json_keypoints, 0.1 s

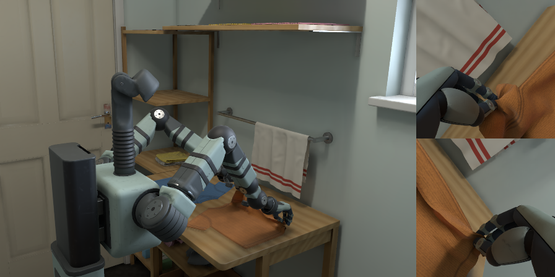R 627 -129 41, 34 -1 -94, 94 3 34, 0, tips 16 41 101, 19 52 105, 3 46 104, -10 43 102. L 615 90 89, 34 0 -94, -94 3 -34, 0, tips 14 -41 101, 18 -50 107, 2 -42 103, -10 -40 102. Base. Camera -419 -1104 726, 56 79 -25, 82 -58 1
{"right": {"points": [586.4, -127.6, 154.0, 617.9, -129.4, 37.8, 636.7, -128.8, 44.6], "thumb": [16.1, 40.7, 100.6], "index": [19.1, 51.6, 105.4], "middle": [2.9, 46.0, 104.0], "ring": [-10.1, 42.8, 102.3]}, "left": {"points": [574.8, 89.7, 202.3, 606.0, 90.4, 86.0, 624.8, 89.8, 92.8], "thumb": [14.3, -40.7, 101.4], "index": [18.1, -50.3, 106.7], "middle": [1.5, -42.2, 102.9], "ring": [-10.2, -39.9, 102.1]}, "base": [0.0, 0.0, 0.000]}

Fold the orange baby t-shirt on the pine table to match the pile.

{"right": {"points": [572.9, -126.5, 149.6, 611.6, -128.9, 35.6, 630.0, -128.7, 43.6], "thumb": [18.3, 67.0, 82.6], "index": [15.9, 26.7, 93.1], "middle": [3.6, 37.1, 99.2]}, "left": {"points": [548.2, 86.6, 192.5, 585.6, 90.3, 78.1, 604.0, 90.9, 85.9], "thumb": [18.5, -69.3, 81.4], "index": [15.8, -22.0, 92.4], "middle": [4.5, -34.2, 99.0], "ring": [-10.1, -40.3, 102.1]}, "base": [0.0, 0.2, 0.000]}
